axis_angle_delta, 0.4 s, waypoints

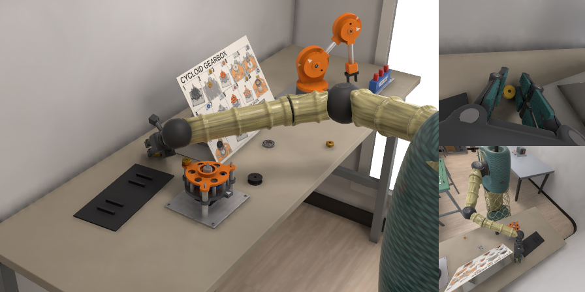R 1032 -192 883, 71 -36 -61, -45 -89 0, 26. Base. Camera -121 1034 1888, 51 -69 -51, -80 -60 1

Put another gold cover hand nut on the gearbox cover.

position: 0.0 0.0 0.3; gripper: 0.0
base: 0.0 0.0 0.0
